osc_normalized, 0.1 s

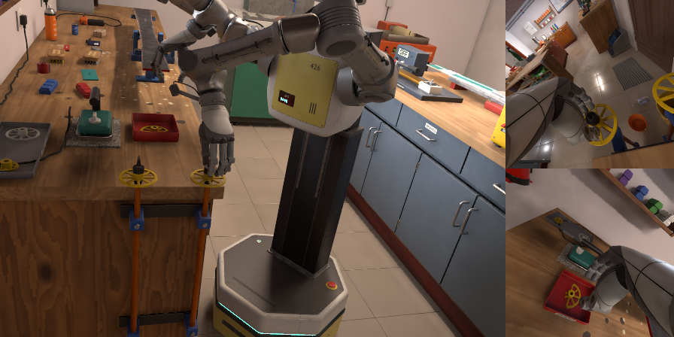R 429 -280 1056, 0 0 -100, 76 -65 0, 40, tips 14 22 134, 24 78 136, 7 79 136, -11 79 132. L 597 70 950, 1 0 -100, -39 -92 0, 37, tips 14 -24 134, 25 -78 135, 6 -78 136, -11 -78 132. Base. Camera 1333 739 1450, -72 -53 -44, -64 76 14

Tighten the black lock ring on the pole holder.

[0.000, 0.000, 0.000, 0.000, 0.000, 0.000, 0.24, 0.000, 0.000, 0.000, 0.000, 0.000, 0.000, 0.000, 0.000, 0.000, 0.000, 0.000, 0.000, 0.003, -0.001, 0.000, 0.001, 0.003, 0.327, 0.29, 0.000, 0.000, 0.000, 0.000, 0.000, 0.000, 0.000, 0.000, 0.000, 0.000, 0.000, 0.000, 0.000, 0.000, 0.000]
